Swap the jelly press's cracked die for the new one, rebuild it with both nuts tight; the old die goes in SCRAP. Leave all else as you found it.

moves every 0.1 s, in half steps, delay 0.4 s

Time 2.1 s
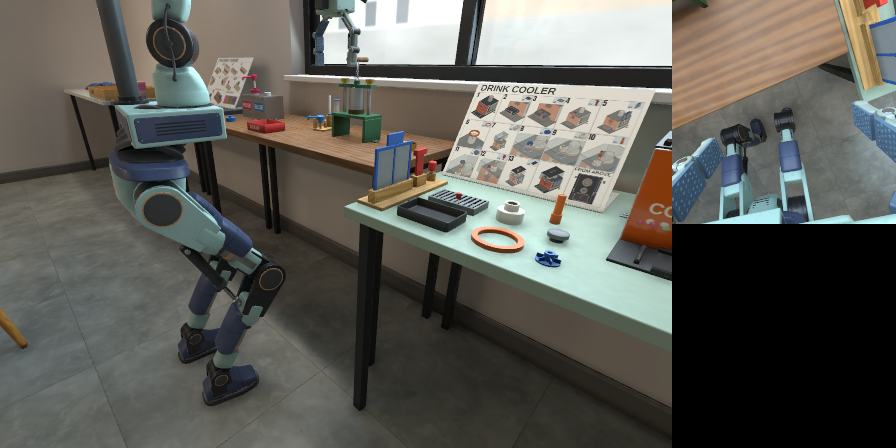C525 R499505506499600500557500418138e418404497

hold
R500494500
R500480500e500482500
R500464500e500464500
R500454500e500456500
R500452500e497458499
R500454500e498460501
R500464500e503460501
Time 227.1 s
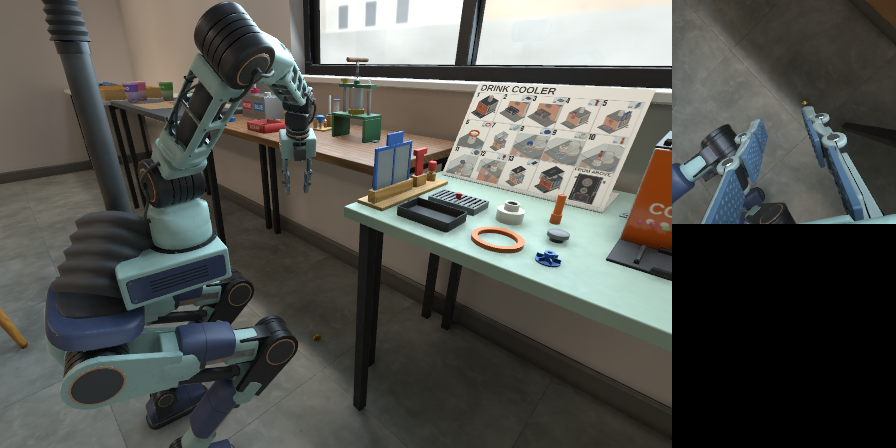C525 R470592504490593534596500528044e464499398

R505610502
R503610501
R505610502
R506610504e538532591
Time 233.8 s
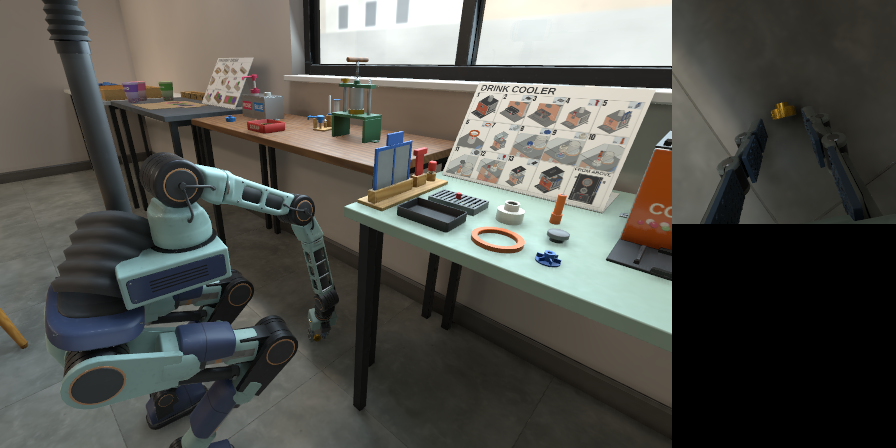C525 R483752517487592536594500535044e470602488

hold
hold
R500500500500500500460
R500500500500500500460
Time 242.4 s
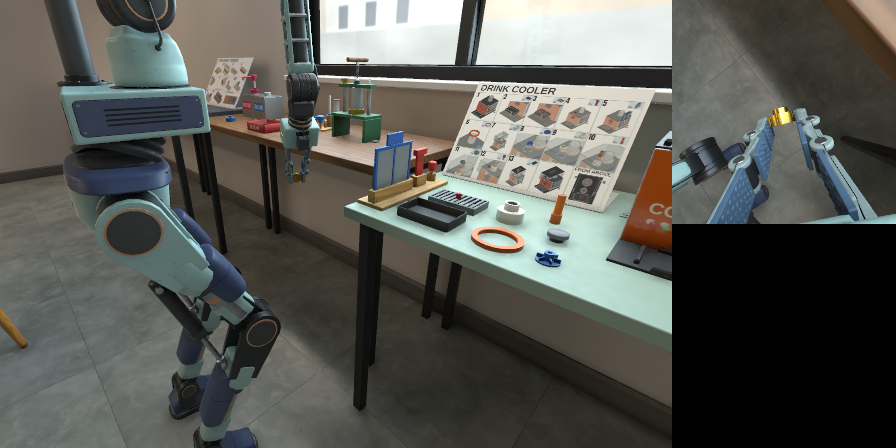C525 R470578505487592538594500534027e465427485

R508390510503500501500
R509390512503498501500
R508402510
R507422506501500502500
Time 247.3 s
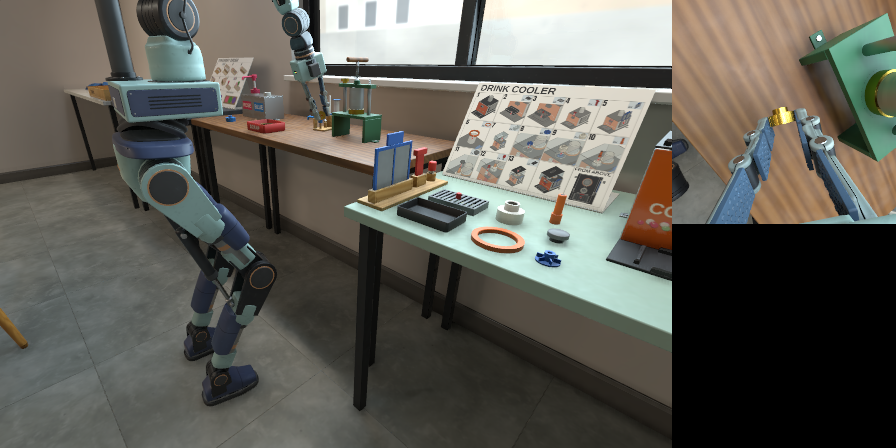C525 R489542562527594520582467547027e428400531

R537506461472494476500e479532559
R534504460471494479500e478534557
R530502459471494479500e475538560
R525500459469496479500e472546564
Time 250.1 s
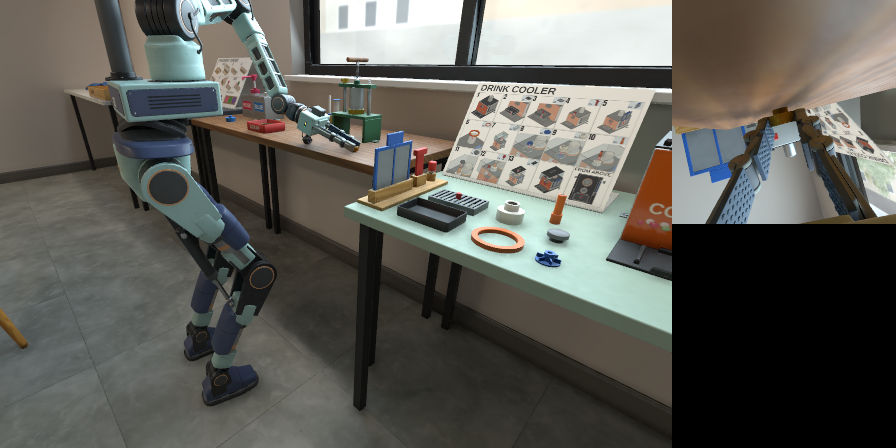C525 R513561525580537454550500587027e417460581

hold
hold
hold
hold
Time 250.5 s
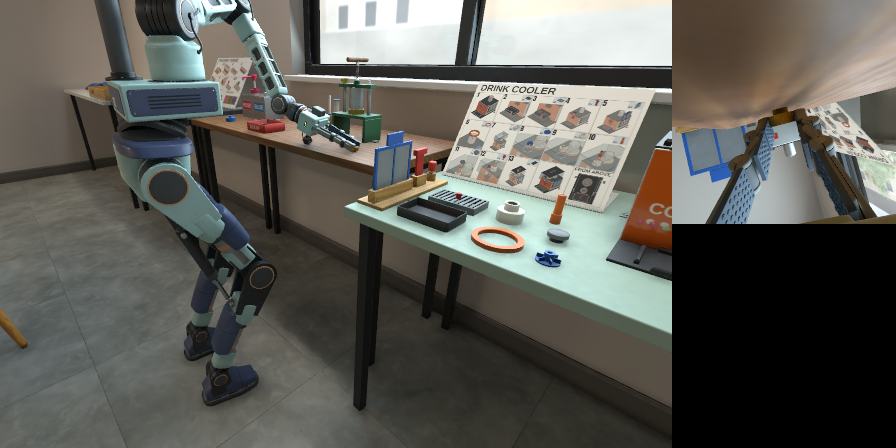C525 R513561525580537454550500587029e417460581

R484492510
R467484521
R460482523
R466484519501500502500
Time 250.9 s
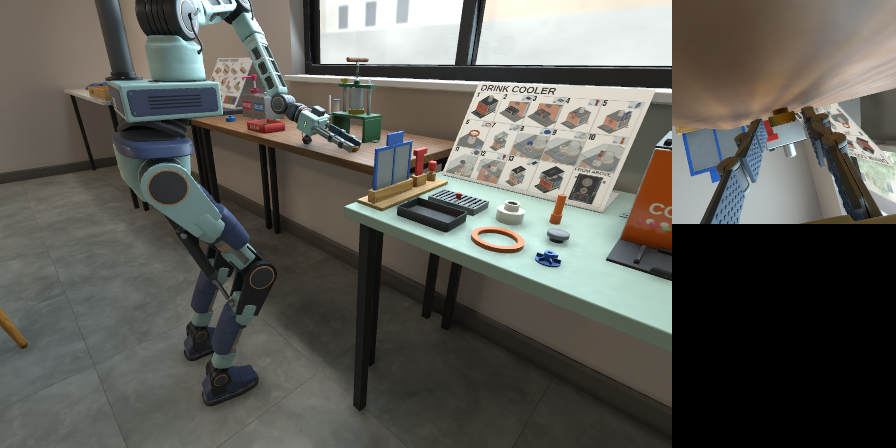C525 R512561525580538454550500587044e417459581

R481488513505496509500
R494492507508490516500
R503494501514486527500
R508494497518482536500
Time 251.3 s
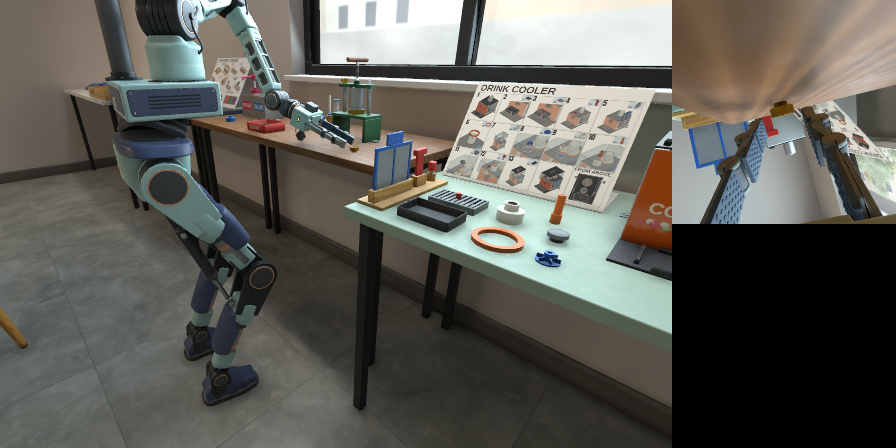C525 R506558529580538454550500587044e413455580

R510494492518480542500
R512496491517478545500
R514494493516476543500
R518492491514476544500
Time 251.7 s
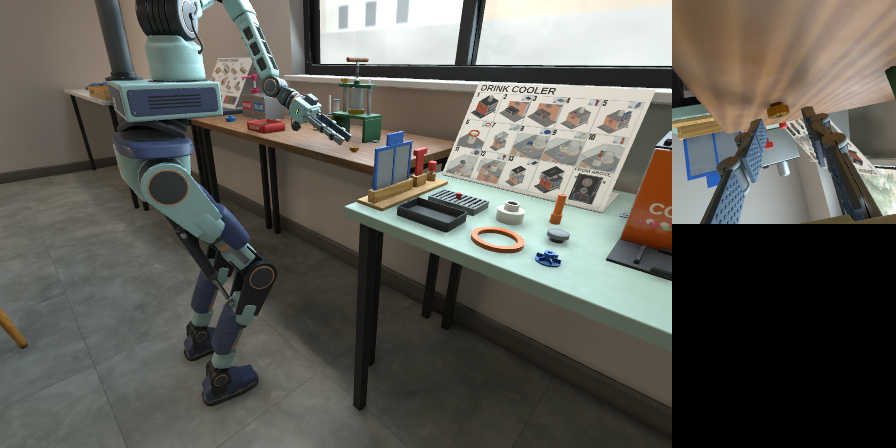C525 R505556531577554464542500591044e412444577

R522490490510476545500e582426359
R523490487508476546500
R525488487508476546500
R523490487506478545500e545498437
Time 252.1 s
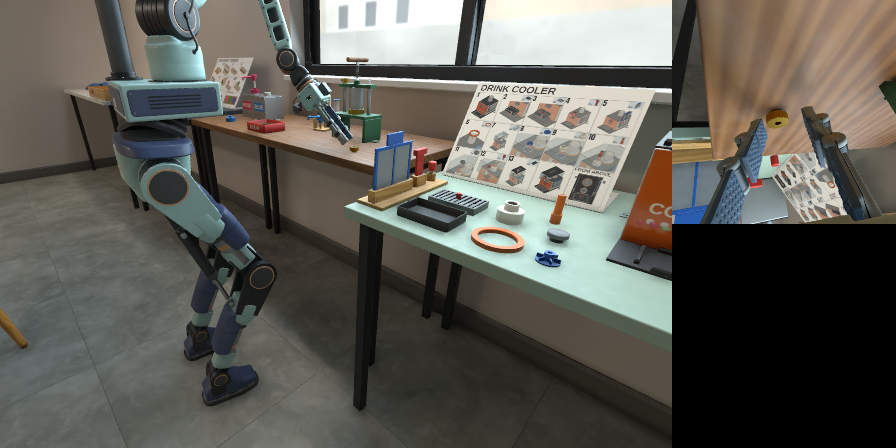C525 R507555529558579483528500596044e431421557

R519492489504478545500e539518479
R515496494503480544500e540534504
R514496493502484533500e534534511
R510498492501490521500e524526508
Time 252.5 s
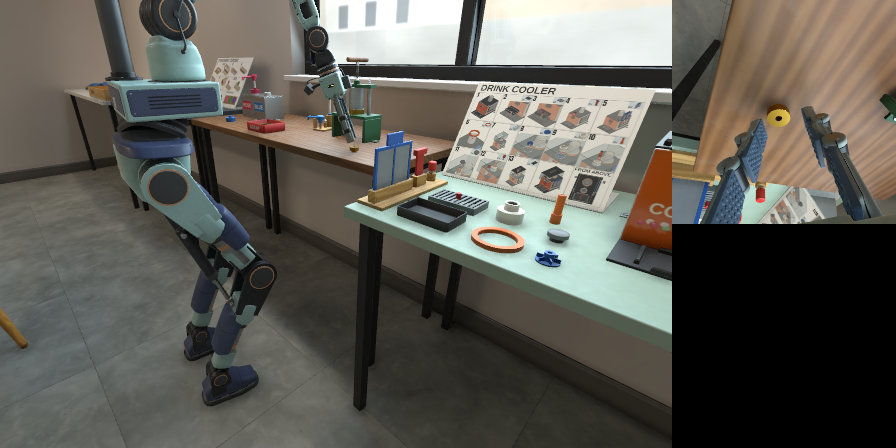C525 R511553526530595496511501599044e446410531

R505498496
R500500500501498502500
hold
R501500502
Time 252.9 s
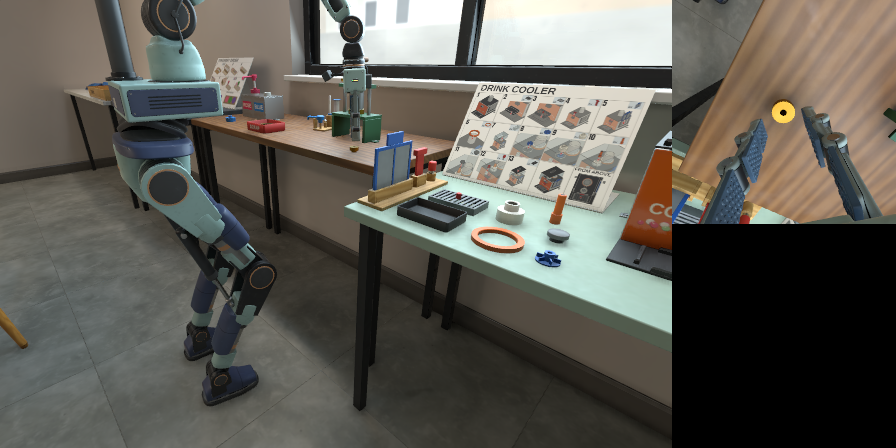C525 R515552524503600500497500600044e454415529

R501504502
R497518503e503512514
R492534503e506522523
R492536503
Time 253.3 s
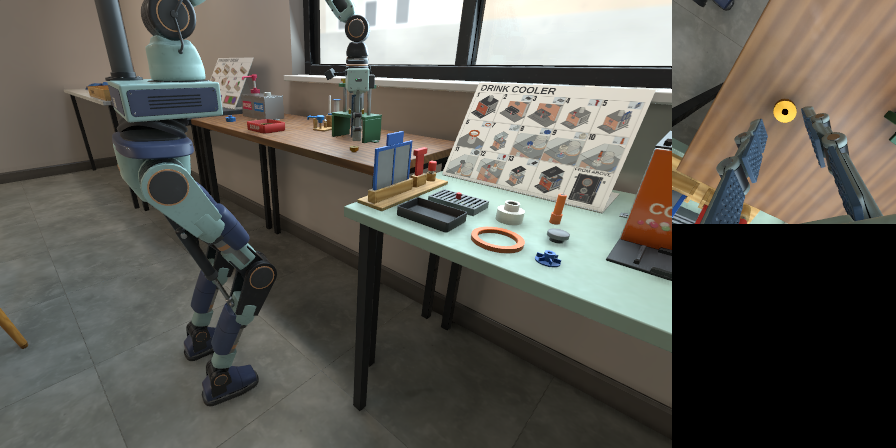C525 R515552523500600500496500600044e456417529

R498528501
R499522498
R500518500
R500512500
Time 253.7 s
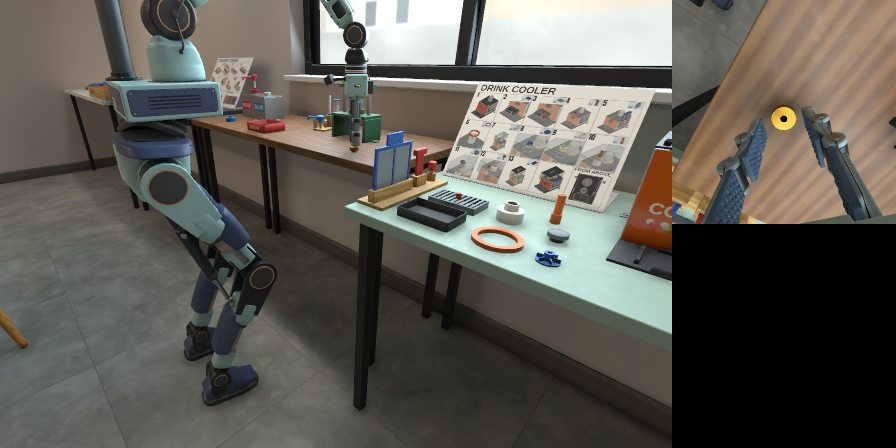C525 R514556524500600500496500600044e457419532

hold
hold
R500498500500500500460
R500498500500500500460
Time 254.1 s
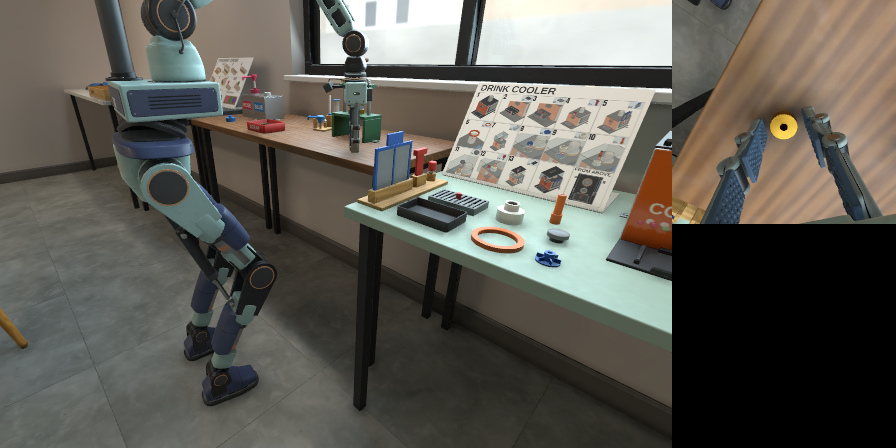C525 R514561524500600500496500600044e459422533

R500500500500500500460
R500500500500500500462
hold
hold
R500498500
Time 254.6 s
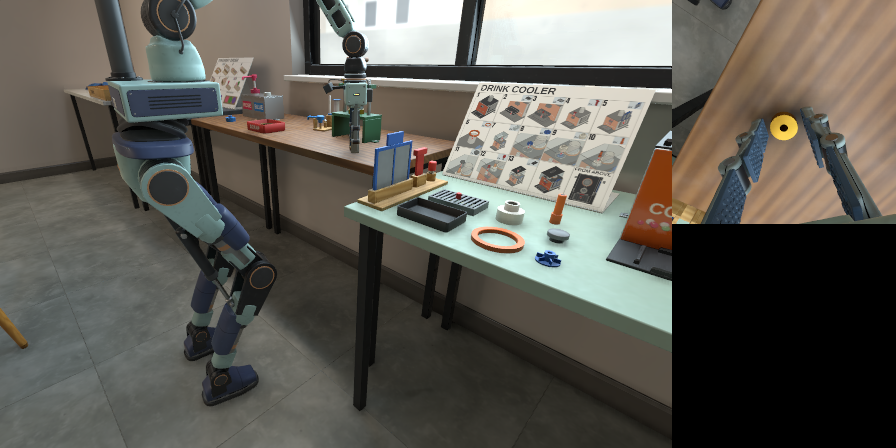C525 R514561524500600500496500600038e459423533

R501480504
R504458511500496500500
R508436527498490501500e463478522
R515422546498484501500e457478529
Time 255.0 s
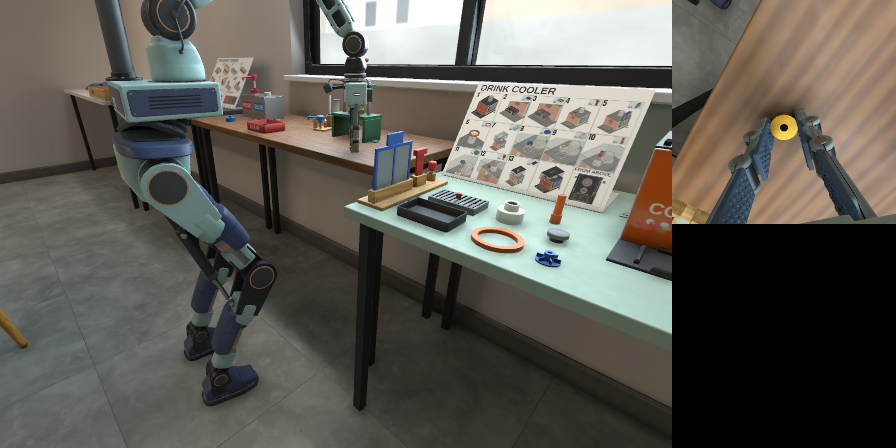C525 R514561524500600500496500600027e459423533

R519416557500478500500e455482529
R520416559500476500500e461486527
R518418561500476500500e465492528
R519418563500478500500e472496523
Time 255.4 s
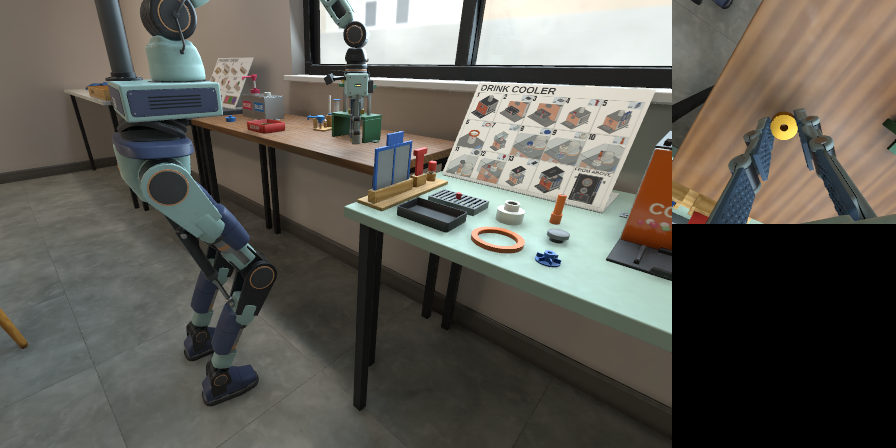C525 R515553527500600500493500600027e455419534

R521420563500478500500e480498516
R521418563500476500500e484504519
R520420561500476500500e489506517
R521420563500476500500e498506511
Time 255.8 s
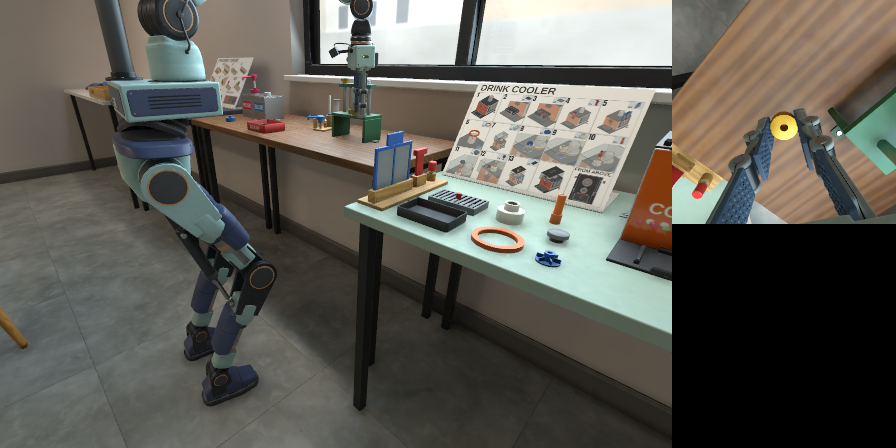C525 R519534539501600500476500597027e446416541

R520420561500476500500e501512515
R520422561500478500500e507516514
R517430553500484500500e513516506
R515444541502490499500
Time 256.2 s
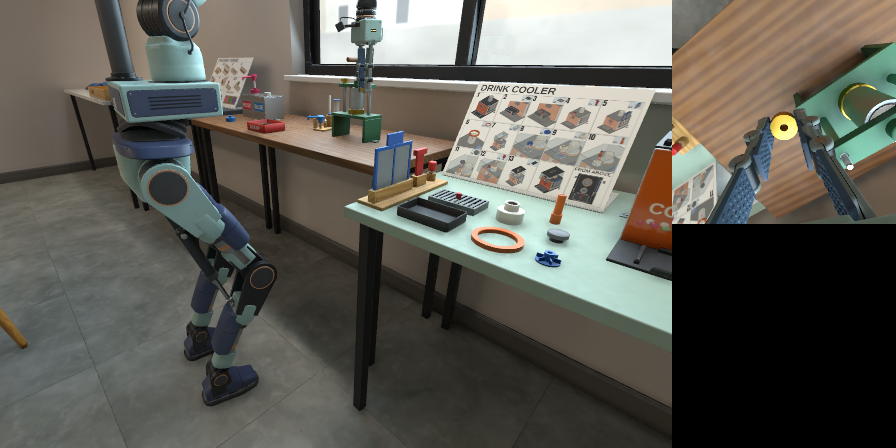C525 R524517553501600500459501591027e442416544

R508470523503496501500
hold
R500500500500500500500
hold
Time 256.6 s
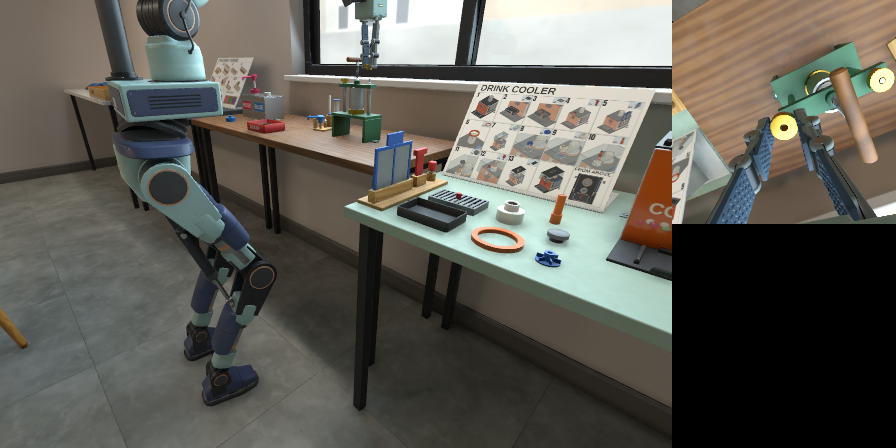C525 R528500566501600499445501584027e443419547

R500504500
R502526499
R500550500
R499560498
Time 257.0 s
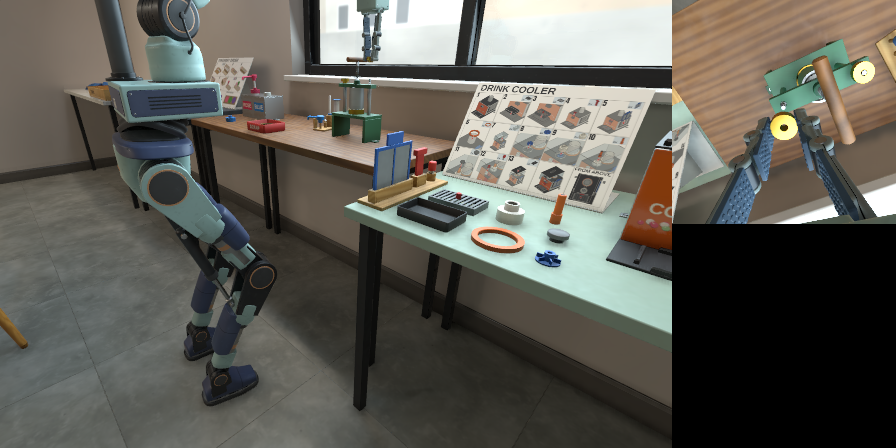C525 R529496569500600500444500583027e444420547

R499554498
R500538500
R501526502
R500520500
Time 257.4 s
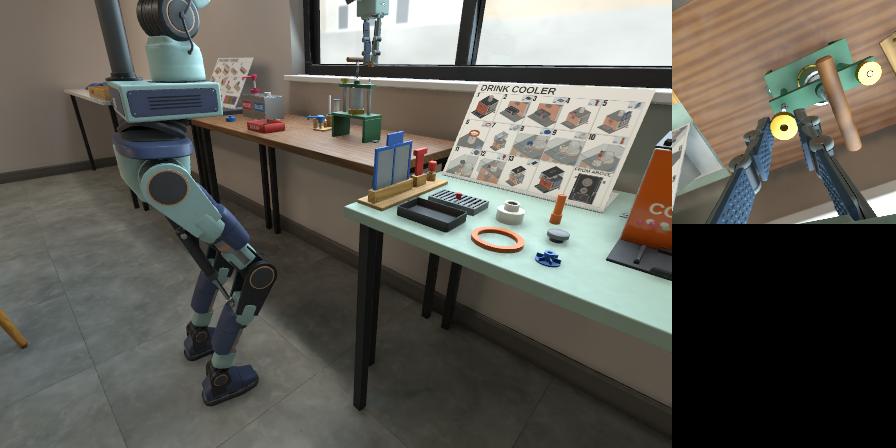C525 R529501569500600500444500583027e445421548

R500518500502504499500
R498512501502530499500
R500506500500562500500
R500506500501590502500
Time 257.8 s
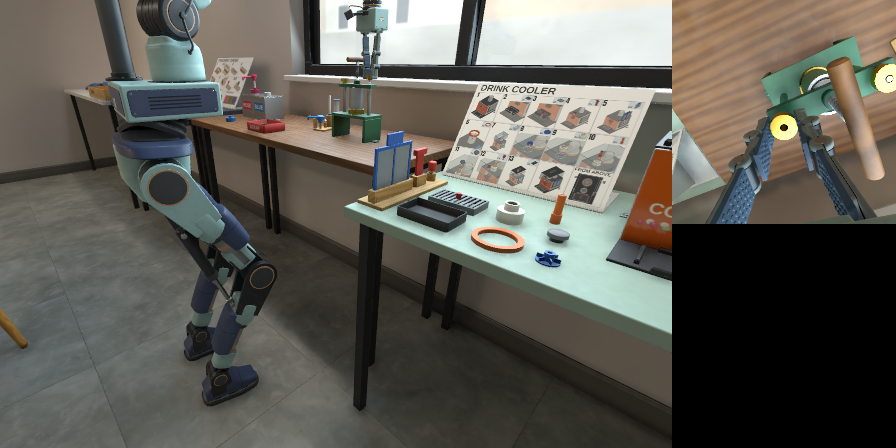C525 R529510569500600499444501583027e445423549

R500506500501604502500
R500506500501612502500
R499506498503612501500
R499506498503612501500
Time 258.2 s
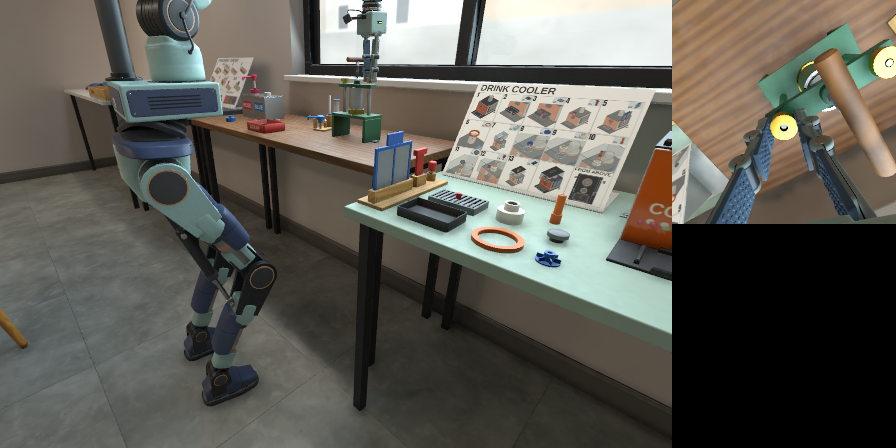C525 R529512569501600500464500593027e445425551

R499506498503612501500
R500506500501612502500
R500506500501614502500
R499506498503614501500
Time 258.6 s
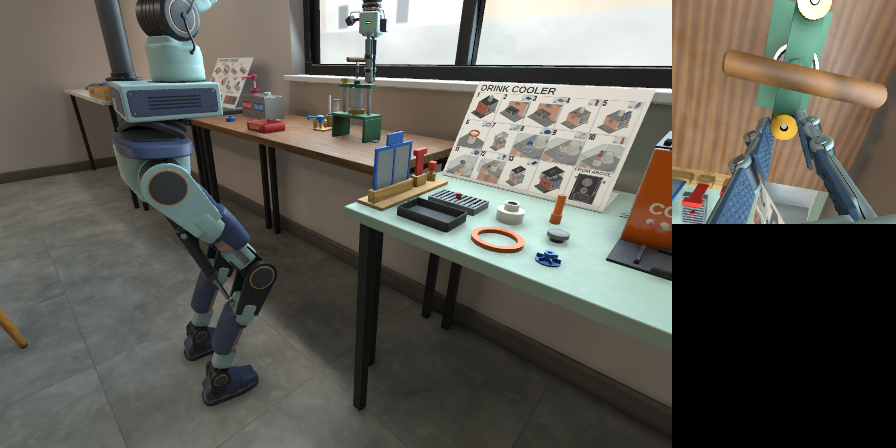C525 R529512569501600500542500591027e443429556

R497506499503612501500
R497504499501612502500
R497504499501610502500
R499504498501598502500
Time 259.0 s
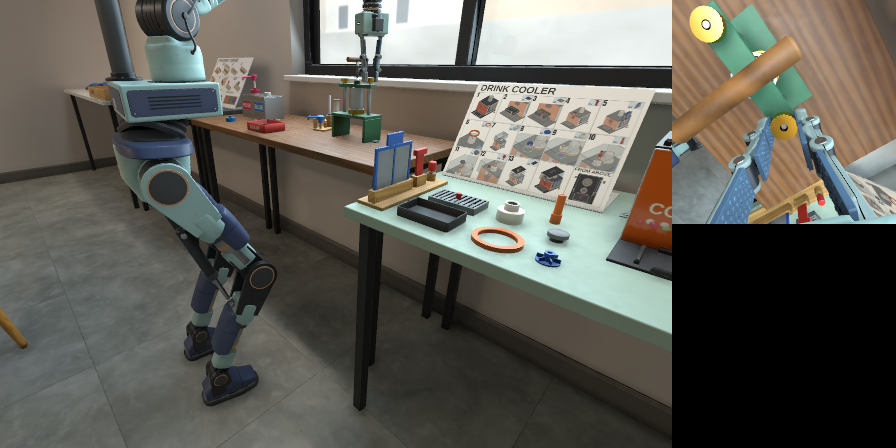C525 R529512569501600500595500530027e442433559

R499504498501580502500
R499504498501548502500
hold
hold
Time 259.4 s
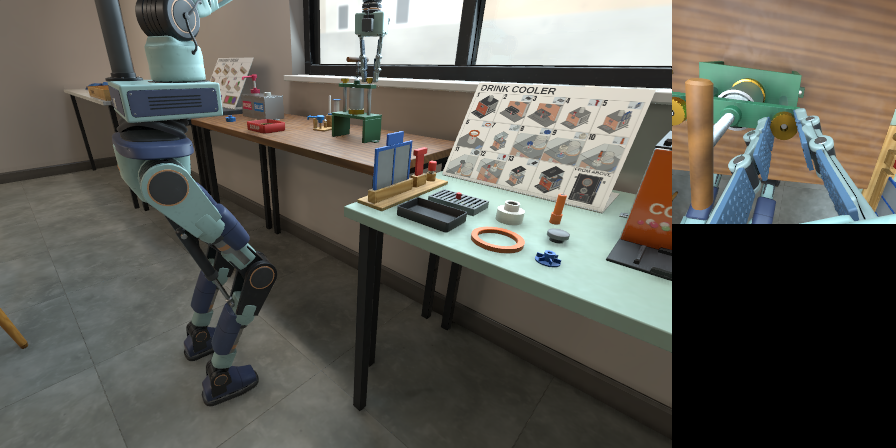C525 R529512569501600500587499451027e441437563

hold
R499504498501502502511
hold
hold
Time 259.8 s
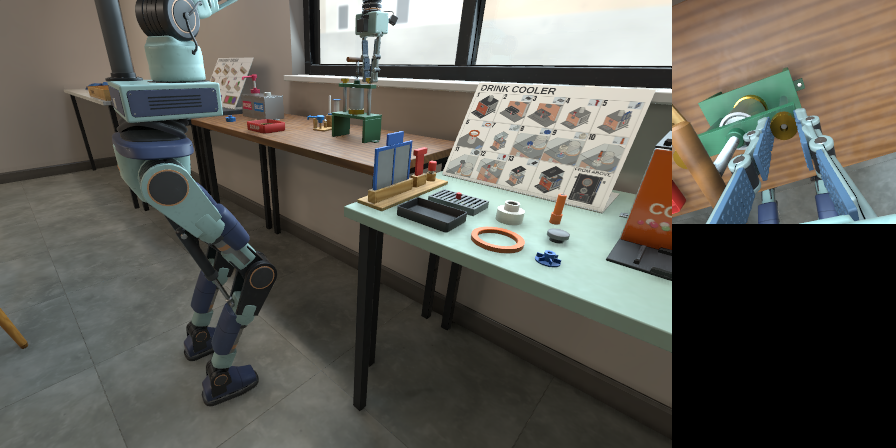C525 R529512569501600500562499422027e441439564

hold
R498500501500490500500
R500500500500472500500
R500498500500446500500
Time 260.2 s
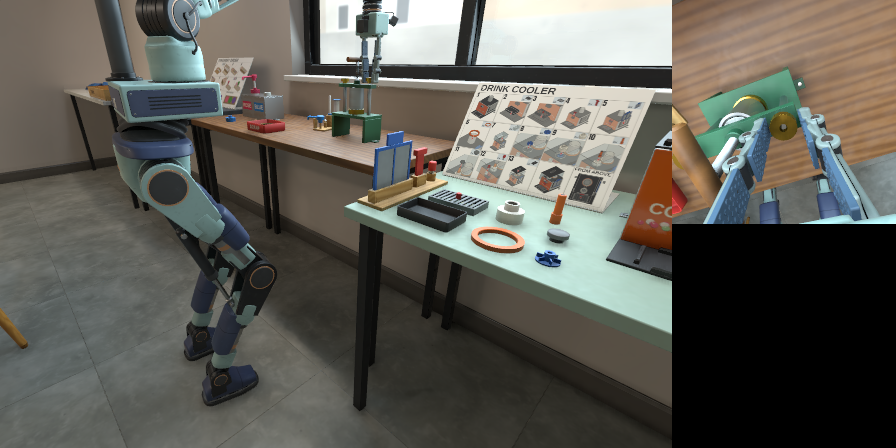C525 R529513568500600500562500421038e441439564

R501498502499416498500
R501500502499396498500
R500500500498390501500
R502498499498390501500
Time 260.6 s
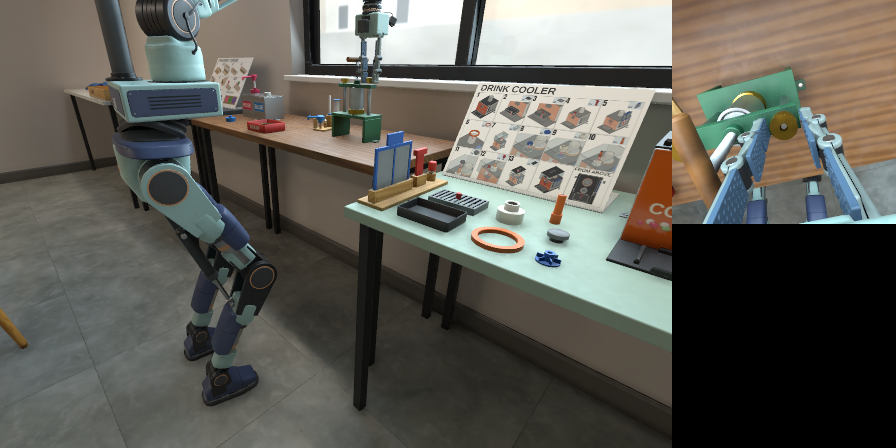C525 R529513568500600500573500431038e442439563

R500500500499388498500
R500498500499388498500
R499498498500388500500
R502500499500390500500
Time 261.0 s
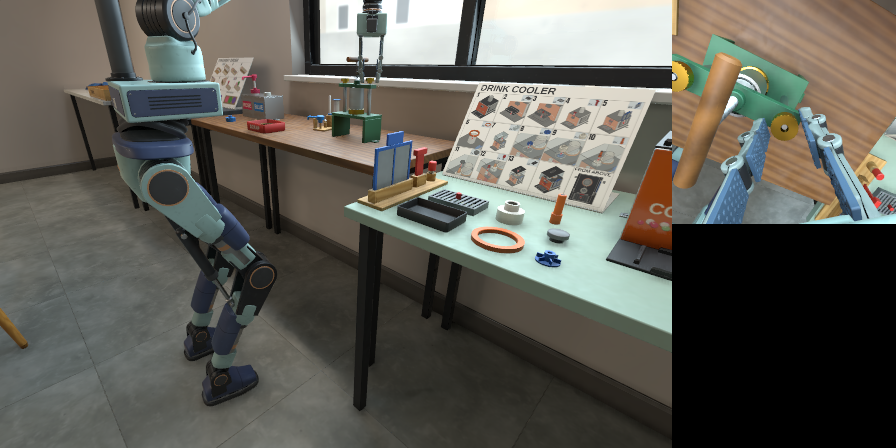C525 R529513569500600500600500501038e442435561

R500500500499390498500
R499498503499388498500
R500498500499390498500
R502500499500388500500
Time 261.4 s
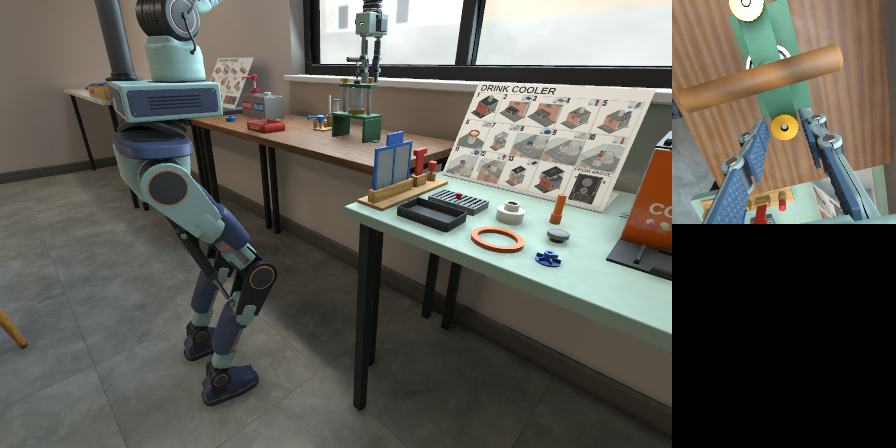C525 R529512568500600500566500575038e443431557

R500500500498388501500
R500498500499388498500
R500498500499390498500
R500498500500390500500e504490488
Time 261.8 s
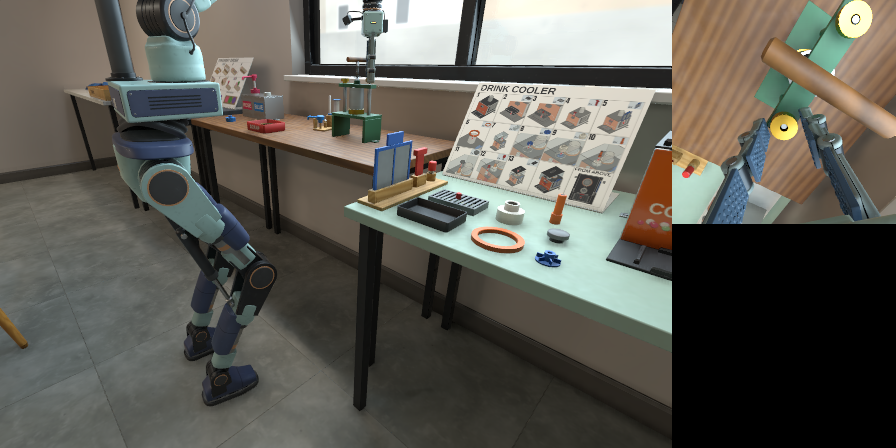C525 R529512569500600500490500599038e444427553

R500502500500390500500e501500502
R500502500499390498500
R500500500499388498500e500502500
R502498499498388501500e501504502
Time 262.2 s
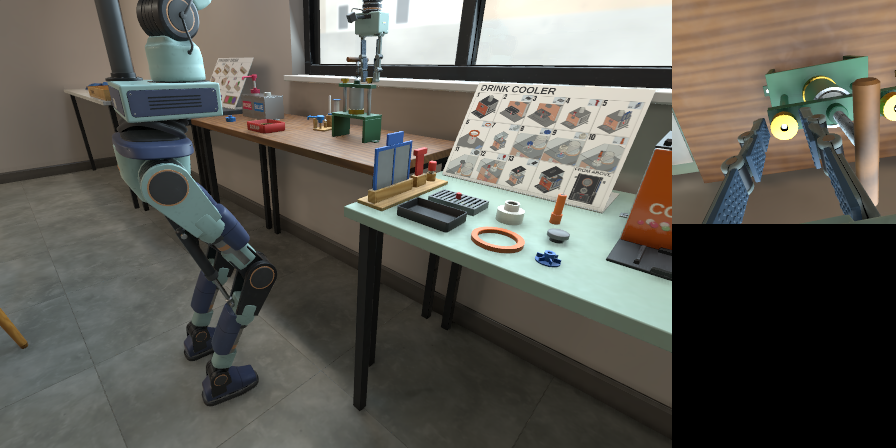C525 R529512569500600500419500558038e445423549

R501500502498390501500e501504502
R500500500500388500500e499502503
R498500501499388498500
R500500500499406498500
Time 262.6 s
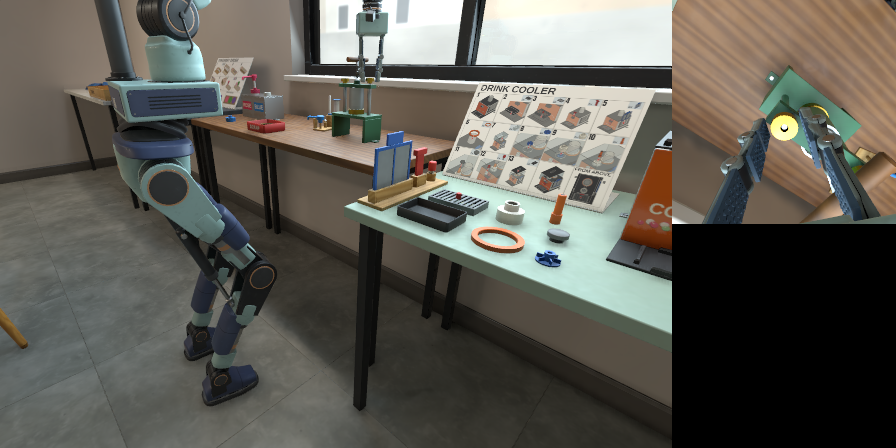C525 R529512568500600500402500480038e446423549

R500500500500432500500
R500500500500460500500
R500500500500484500500
hold
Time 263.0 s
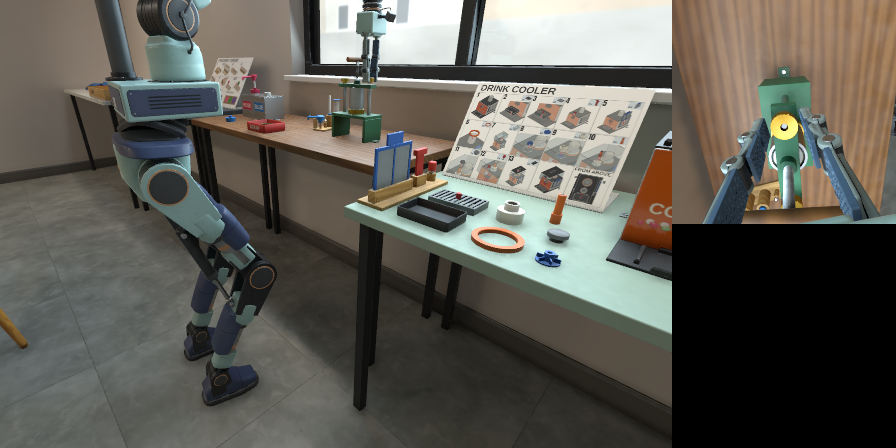C525 R529512569500600500448500414038e446423548

hold
R500500500500500500462
hold
hold
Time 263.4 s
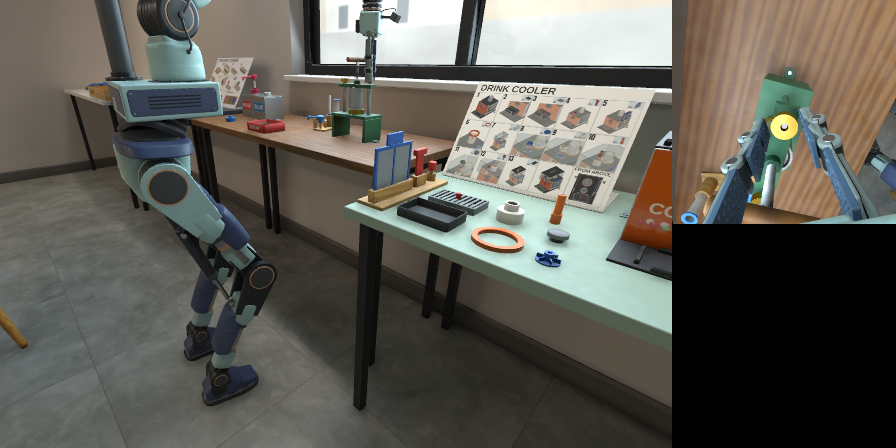C525 R529512569500600500472500404038e447421546

hold
hold
hold
R500500500500512500500
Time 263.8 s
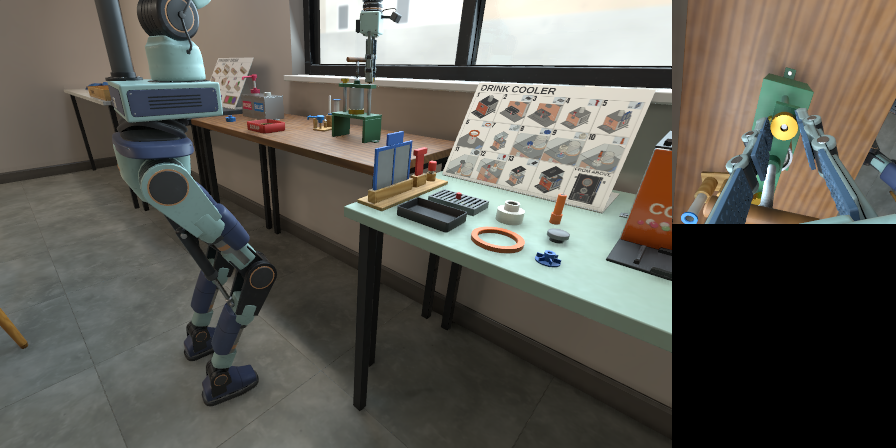C525 R529512569500600500472500404028e447421546

R500500500500530500500
R500500500500556500500
R500500500500586500500
R500500500501606502500
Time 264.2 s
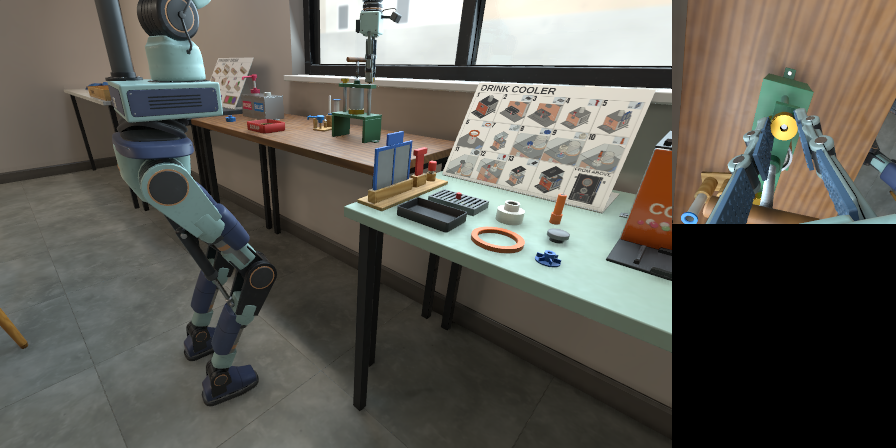C525 R529512569500600500471500404027e447421546

R500500500501610502500
R500500500501610502500
R500500500500610500500e491522527
R500500500500610500500
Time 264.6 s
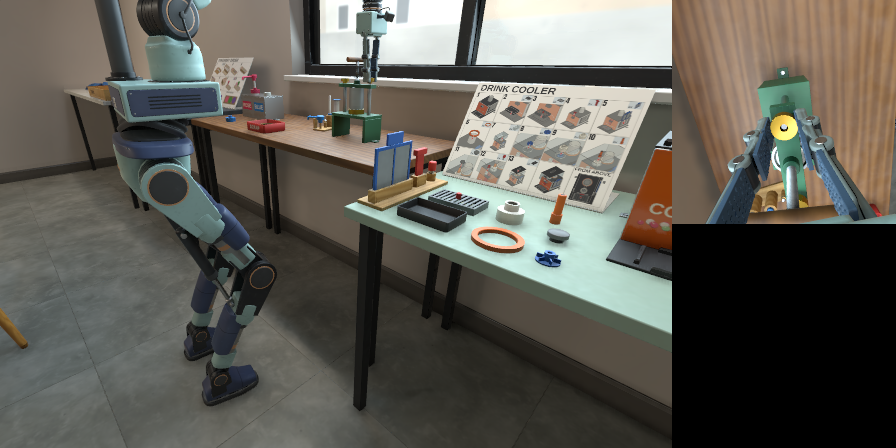C525 R529512569500600500428500430027e446423549

R501502502501612502500
R501502502501612502500
R501502502501612502500
R500502500500610500500
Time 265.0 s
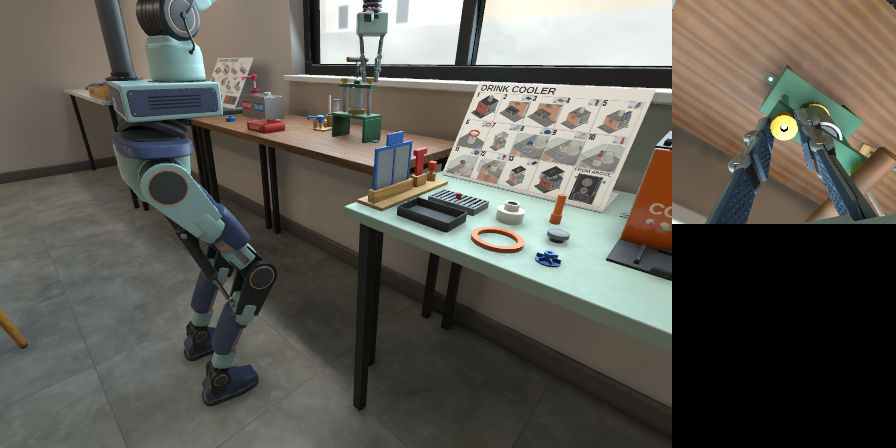C525 R529512569500600500400500506027e444427553

R500502500501612502500
R500502500503612501500
R500502500502612499500
R502502499500610500500
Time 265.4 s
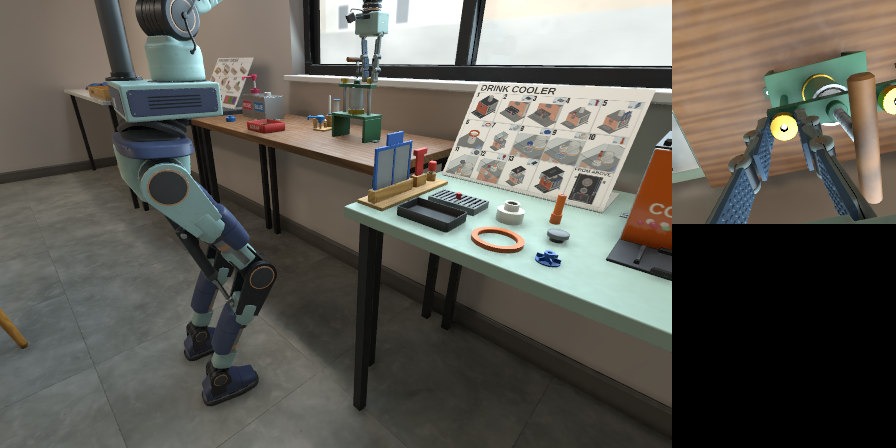C525 R529512569500600500438501578027e443431558

R502502499501612502500
R502502499503612501500
R502502499500612500500e497526516
R499502498500610500500
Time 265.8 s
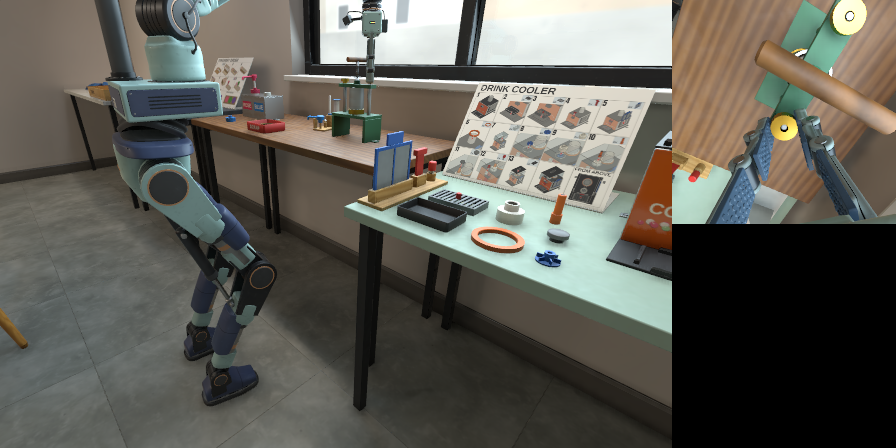C525 R529512569501600500516500599027e442435561

R499502498500612500500
R499502498500612500500
R499502498500612500500
R499502498500612500500
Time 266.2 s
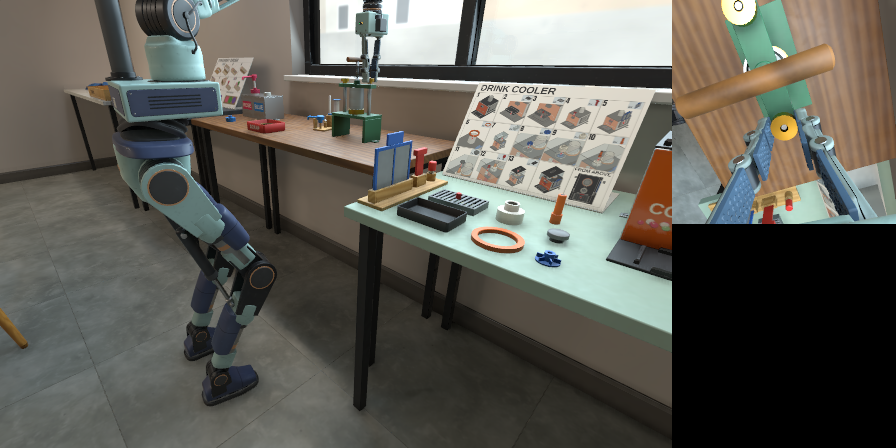C525 R529512569500600500584500555027e442440564

R499502498502612499500
R499502498502612499500
R499502498501612502500e498522507
R499502498501596502500
